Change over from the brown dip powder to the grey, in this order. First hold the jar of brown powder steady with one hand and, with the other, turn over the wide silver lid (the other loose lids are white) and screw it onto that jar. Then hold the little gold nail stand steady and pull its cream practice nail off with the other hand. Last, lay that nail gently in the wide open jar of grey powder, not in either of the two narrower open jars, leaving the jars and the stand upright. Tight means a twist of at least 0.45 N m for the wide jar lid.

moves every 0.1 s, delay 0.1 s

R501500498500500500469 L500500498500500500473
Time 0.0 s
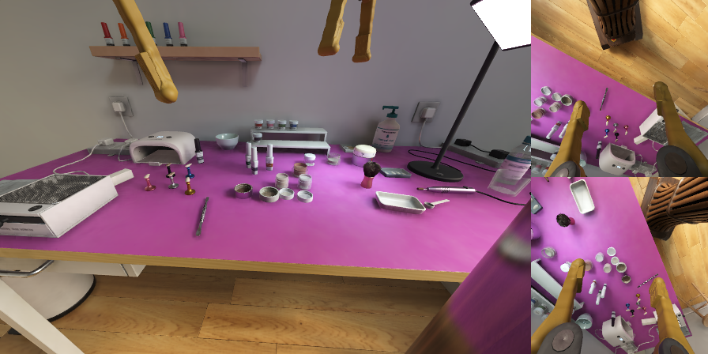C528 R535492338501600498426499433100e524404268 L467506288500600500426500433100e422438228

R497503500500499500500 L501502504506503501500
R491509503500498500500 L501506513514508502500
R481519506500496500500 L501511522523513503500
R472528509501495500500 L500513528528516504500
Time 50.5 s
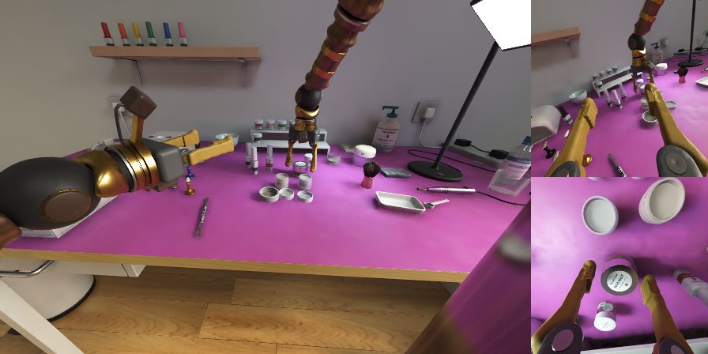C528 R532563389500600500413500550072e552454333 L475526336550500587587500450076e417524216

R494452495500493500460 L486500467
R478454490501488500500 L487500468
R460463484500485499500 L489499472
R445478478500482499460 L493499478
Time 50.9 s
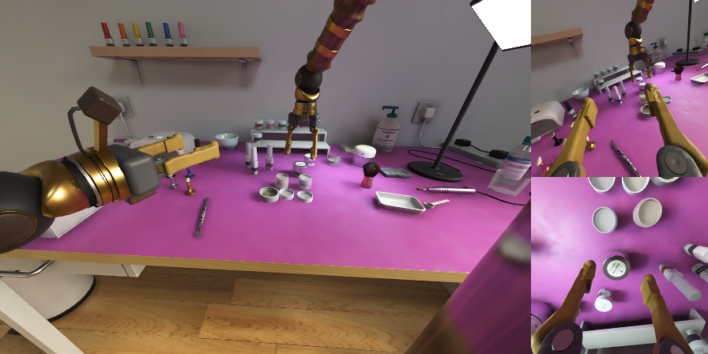C528 R528550387499600500409499542065e551444329 L470526326550500587587500450076e412525207

R437489475500481499471 L496499484
R433496473500481500500 L499500489
R433498473500481500500
R432499473500481500500
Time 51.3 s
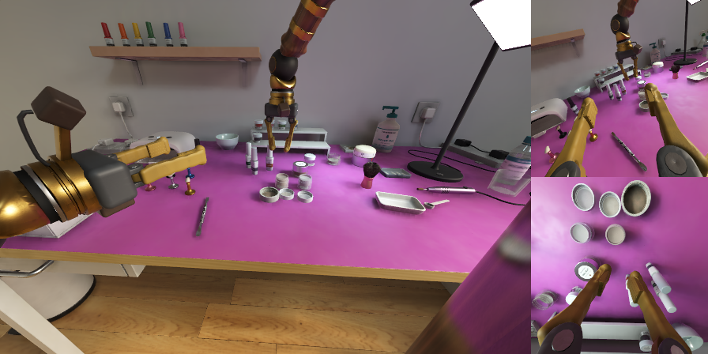C528 R510546381500600500403500525028e542442326 L467526322550500587587500450076e410525204

R432499473500480500500 L504499498500500500500
R432499473500480501500e454530495 L505498498
R433499472500481501500e455534495
R434499473500481501500
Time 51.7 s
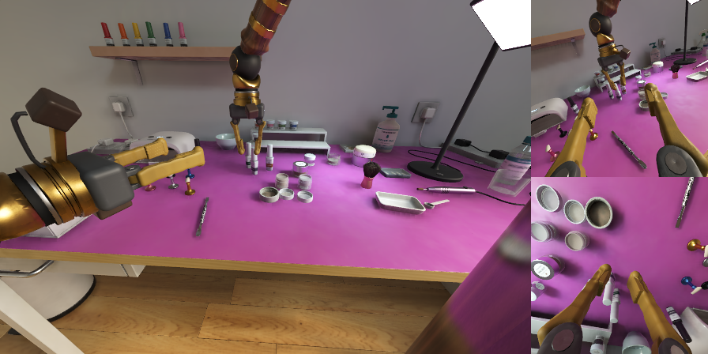C528 R484546372501600500400501500028e526445322 L467526322550500587587500450076e410525203

R437499474500482500500
R441499475500483500500
R446499477500484501500
R453501479500487501500
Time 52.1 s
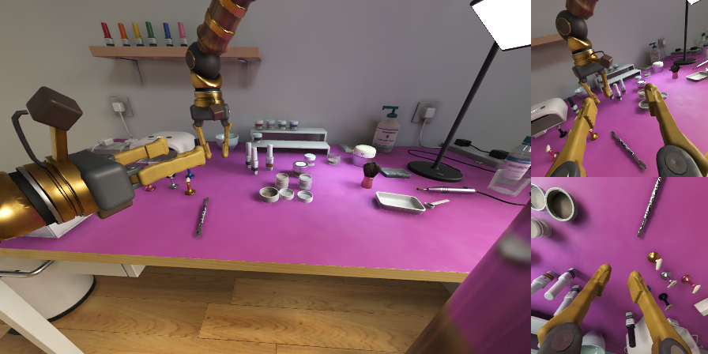C528 R463546364501600500402501480028e514451318 L467526322550500587587500450076e410525203

R461505480500489501500
R473512482499493500500
R483516485
R493517490
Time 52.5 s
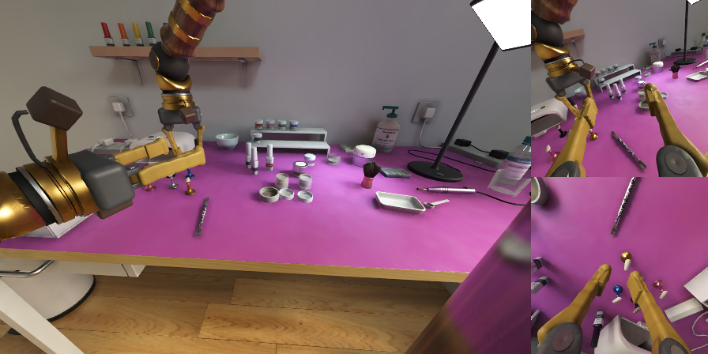C528 R450548359501600499405501469028e506459315 L467526321550500587587500450076e410525203

R499514493
R503509494
hold
R506502494500499499500
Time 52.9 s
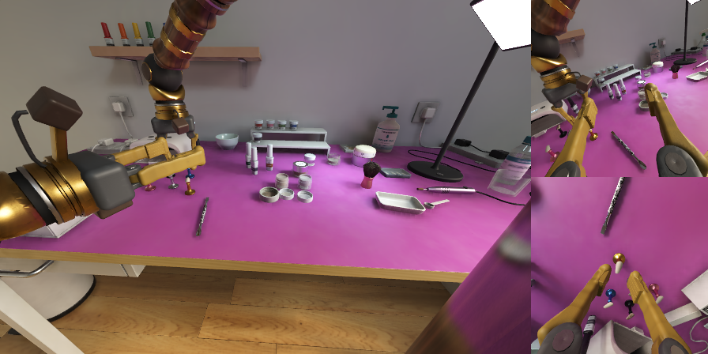C528 R448552358500600499405500468028e505462315 L467526322550500587587500450076e410525203

hold
hold
hold
hold
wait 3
